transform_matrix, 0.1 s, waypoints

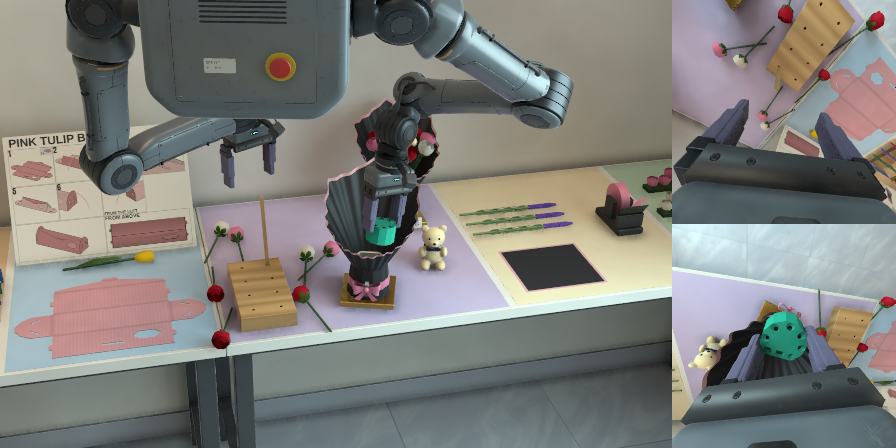R 236 -236 216, -9 11 -99, -55 82 14, 59. L 357 52 262, 0 0 -100, -64 77 0, 94. Base. Camera -1530 -168 1227, 87 1 -50, 2 -100 1
right matrix: -0.832 -0.548 -0.091 0.236 -0.555 0.825 0.107 -0.236 0.016 0.139 -0.990 0.216; gripper: 0.059
left matrix: -0.768 -0.641 0.002 0.357 -0.641 0.768 0.000 0.052 -0.002 -0.001 -1.000 0.262; gripper: 0.094
base: 0.000 0.000 0.000

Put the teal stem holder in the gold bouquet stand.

right matrix: -0.887 -0.462 -0.026 0.268 -0.463 0.886 0.034 -0.221 0.008 0.042 -0.999 0.198; gripper: 0.053
left matrix: -0.768 -0.641 0.002 0.357 -0.641 0.768 -0.001 0.052 -0.001 -0.002 -1.000 0.262
base: 0.000 0.000 0.001
